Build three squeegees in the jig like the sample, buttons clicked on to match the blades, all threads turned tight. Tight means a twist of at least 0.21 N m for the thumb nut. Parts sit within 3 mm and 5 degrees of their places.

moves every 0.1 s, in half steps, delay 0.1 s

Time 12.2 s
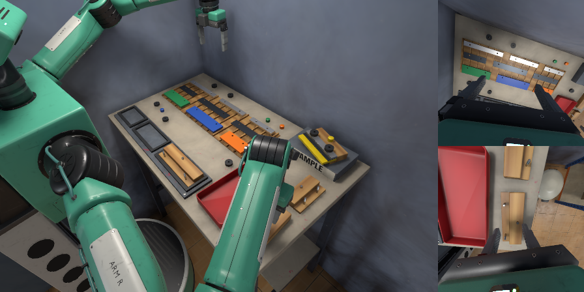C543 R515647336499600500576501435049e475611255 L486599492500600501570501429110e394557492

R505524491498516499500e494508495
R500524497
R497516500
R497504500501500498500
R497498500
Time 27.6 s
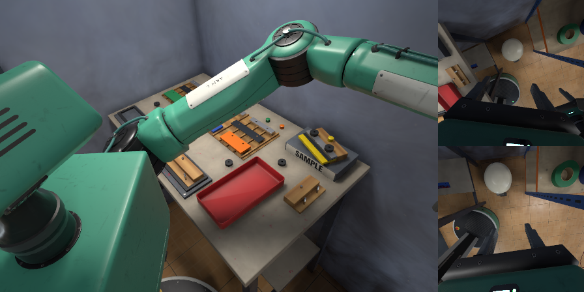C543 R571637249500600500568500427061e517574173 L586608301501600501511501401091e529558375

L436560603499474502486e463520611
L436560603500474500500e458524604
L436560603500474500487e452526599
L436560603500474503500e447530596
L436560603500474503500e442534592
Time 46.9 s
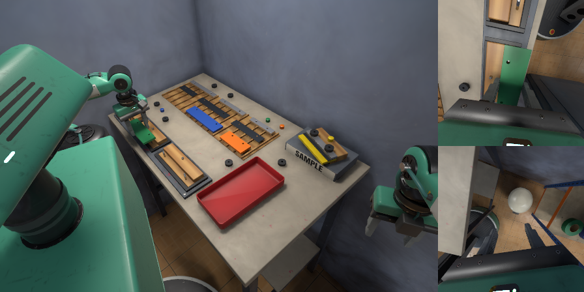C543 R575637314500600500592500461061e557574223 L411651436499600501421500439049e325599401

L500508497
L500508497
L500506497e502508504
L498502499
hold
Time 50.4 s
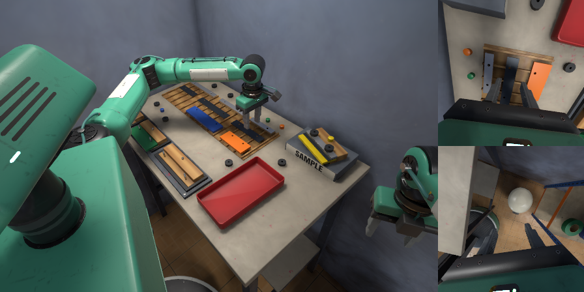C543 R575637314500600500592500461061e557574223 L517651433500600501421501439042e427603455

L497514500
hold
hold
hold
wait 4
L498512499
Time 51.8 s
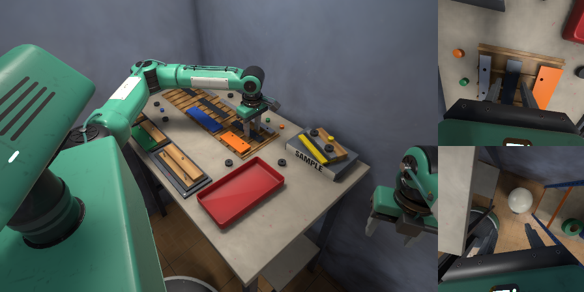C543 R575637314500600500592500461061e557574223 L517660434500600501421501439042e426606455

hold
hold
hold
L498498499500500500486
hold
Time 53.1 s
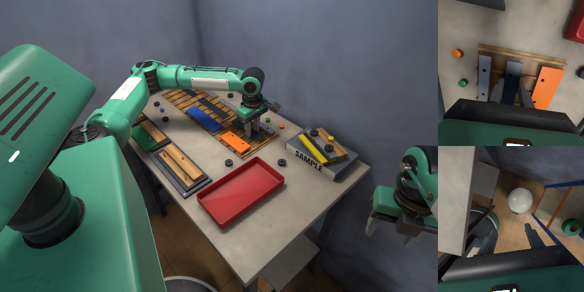C543 R575637314500600500592500461061e557574223 L517658434500600501421501439031e426604455

L454436497
L420466498
L390486500
L373494499
L367498497
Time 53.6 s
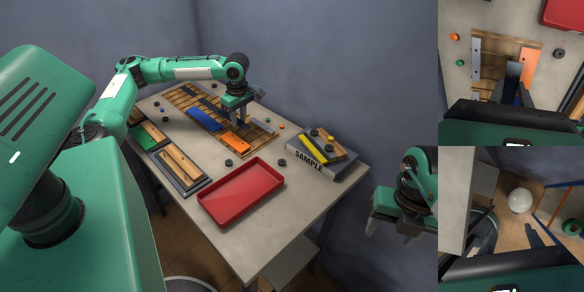C543 R575637314500600500592500461061e557574223 L498647434501600501421501439031e404601455

L366498495
L367498497
L366498498
L366498498e362492439
L364498497e363498425
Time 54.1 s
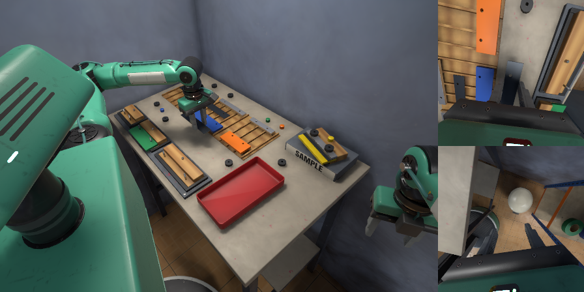C543 R575637314500600500592500461061e557574223 L462647433500600501421501439031e366599443

L367498497e367500410
L367498497e376500396
L372498498e386502386
L384498498500500500500e406502387
L418504497
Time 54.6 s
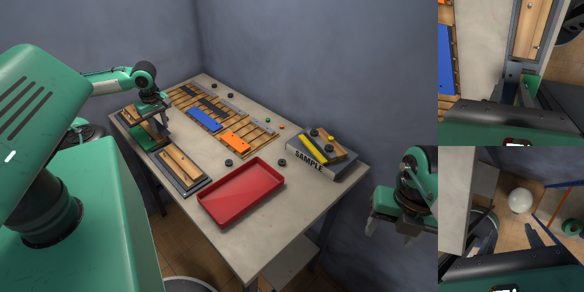C543 R575637314500600500592500461061e557574223 L429647433500600501421501439031e337599419

L454508497
L482512501
L494514501
hold
L498500496
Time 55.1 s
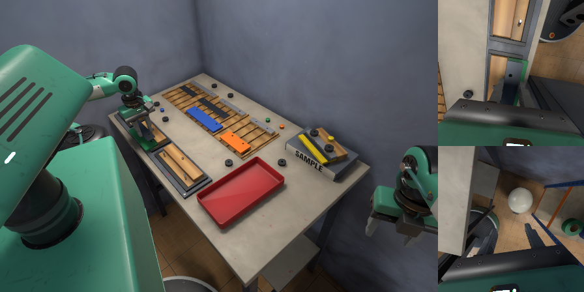C543 R575638314500600500592500461061e557574223 L417651433500600501421500439031e328599406

hold
hold
hold
hold
L500498497
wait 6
L500500497
L500504497
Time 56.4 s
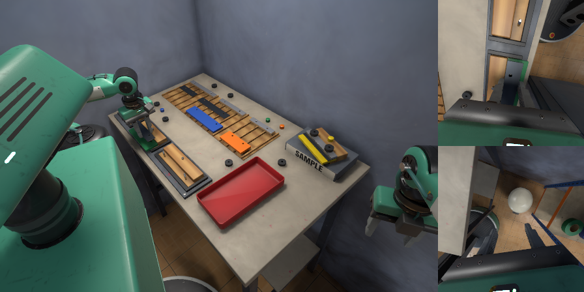C543 R575637314500600500592500461061e557574223 L417651432500600501421501439031e328599406

L498506499
L498506499
L498508496
L498508496
L498506499
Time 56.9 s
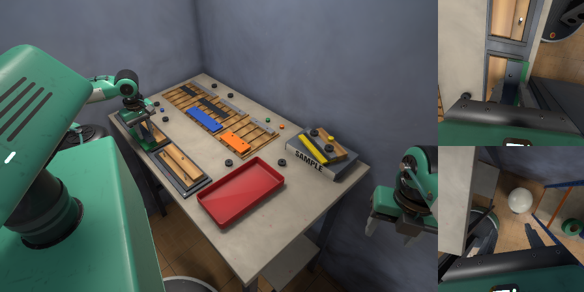C543 R575637314500600500592500461061e557574223 L417653432500600501421500439031e328599406

L498506499e502508504
hold
hold
hold
hold
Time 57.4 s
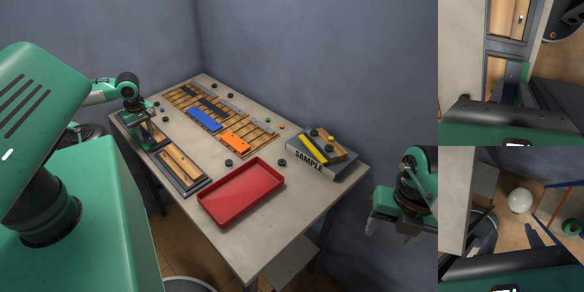C543 R575637314500600500592500461061e557574223 L417655432500600501421500439031e328600406

L500500497
L500502497
hold
L498500499500500500510
L498498499500500500509
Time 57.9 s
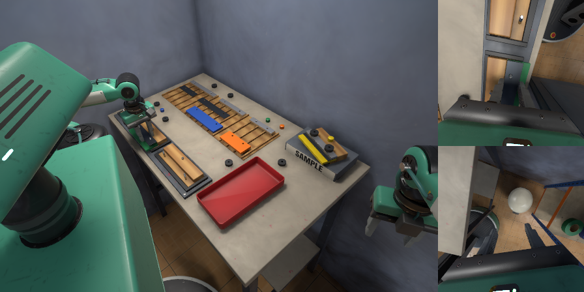C543 R575637314500600500592500461061e557574223 L417656432500600501421500439037e328600406

hold
hold
L500496497
L500484497
L502470497
L517462495
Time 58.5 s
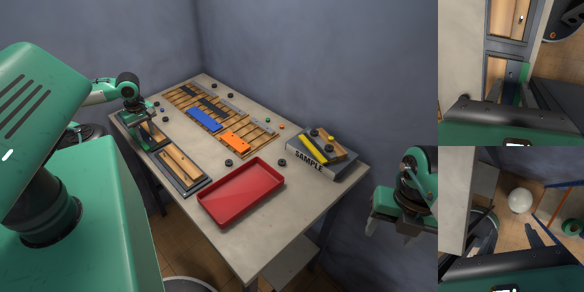C543 R575637314500600500592500461061e557574223 L417654432500600501421500439040e328599406

L539462493502500501504
L577476490e564502589
L614490486500500500506e601504621
L633498483e630500629
L637498481500500500506e645500620
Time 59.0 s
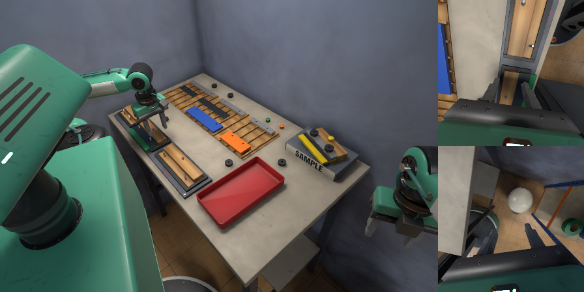C543 R575637314500600500592500461061e557574223 L438647430500600501421501439050e349599431

L639498480
L639496480500500500504
L639498480
L640498481
L635498482500502497500
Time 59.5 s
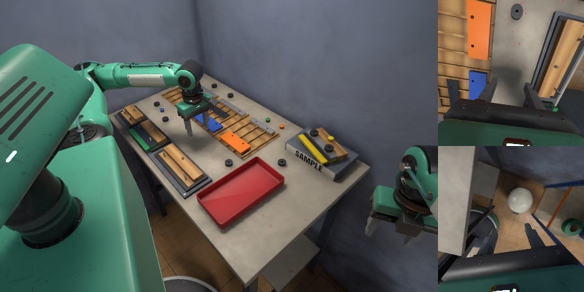C543 R575637314500600500592500461061e557574223 L476647426499600501421500439060e392601453

L622500482e633504519
L587508487
L549516493
L518524497
L503526500
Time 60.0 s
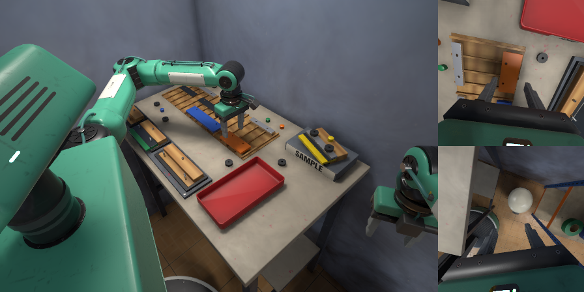C543 R575637314500600500592500461061e557574223 L501650423500600501420500439060e414602455

L497516500501500498500
hold
hold
hold
hold
L500510497
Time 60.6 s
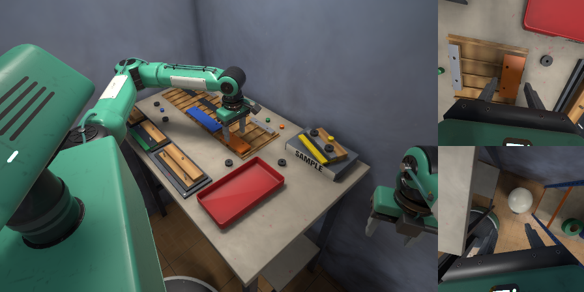C543 R575637314500600500592500461061e557574223 L501653423500600501420501439060e414603455

L500524497
L498530499
L498528499
L500520497
L500510497500500500494
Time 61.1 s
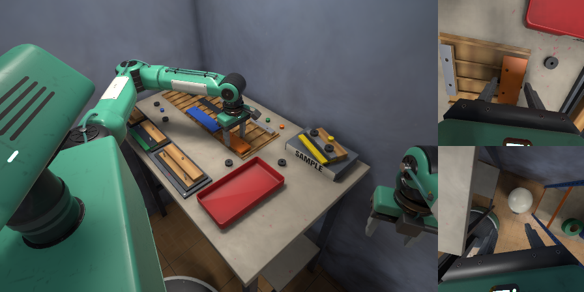C543 R575637314500600500592500461061e557574223 L501659423500600501420501439060e414605455

L500504497
L498500499
hold
L498496499501498498486
hold
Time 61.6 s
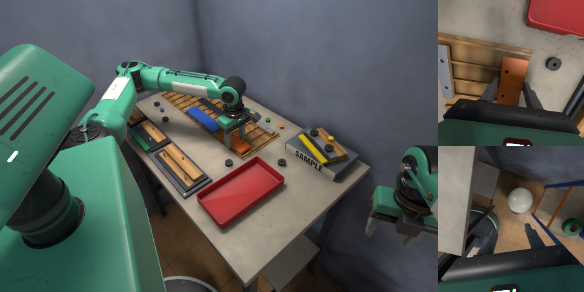C543 R575637314500600500592500461061e557574223 L501661423500600501420501439049e413605455

L500498497500500500500
hold
hold
hold
L498480499
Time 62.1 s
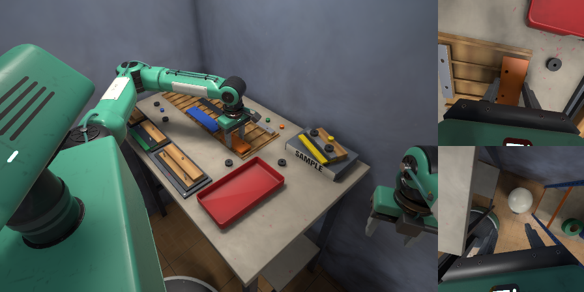C543 R575637314500600500592500461061e557574223 L501661423500600501421501439049e414605455

L497462498
L492438501
L479424507
L444442522
L407474536
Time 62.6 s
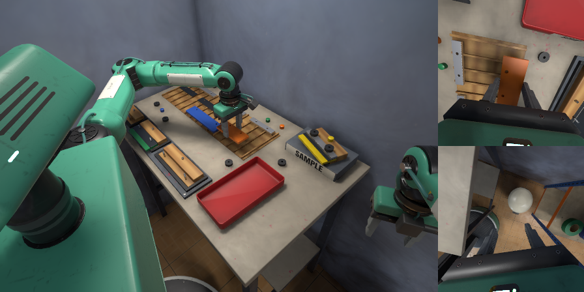C543 R576638314500600500592500461061e557574223 L495647426500600501421501439049e407602455

L383492548
L374496553
L371498553
L372498552e364494446
L372498552e370498435
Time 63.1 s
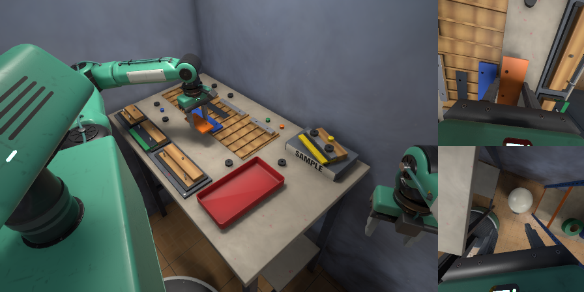C543 R575637314500600500592500461061e557574223 L465646438501600501421501439049e376599448

L369498552e379498424
L368498554e391496419
L371498553e407496418
L372496554e415498417
L372496554e428502420
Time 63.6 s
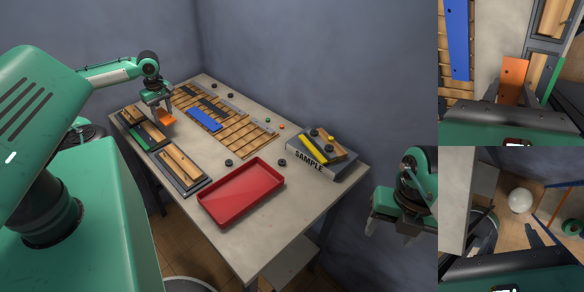C543 R575637314500600500592500461061e557574223 L426646455500600501421501439049e339599421

L371498553e442502426
L371498553e452502431
L375498551
L383498548
L412500537
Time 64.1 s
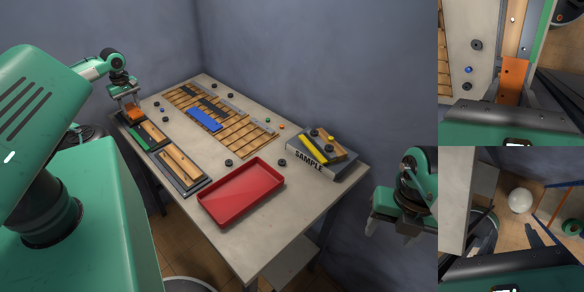C543 R575637314500600500592500461061e557574223 L391647469500600500421500439049e326599402

L446504523
L477508510
L494510501
L500506497
hold
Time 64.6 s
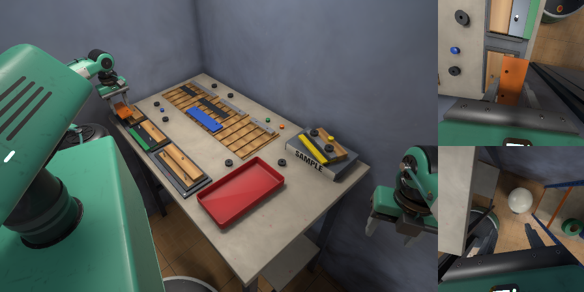C543 R575637314500600500592500461061e557574223 L384649472499600501421500439049e325598400

hold
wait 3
L500502497e498506499
L497504498e498510499
L497506498
L498506496
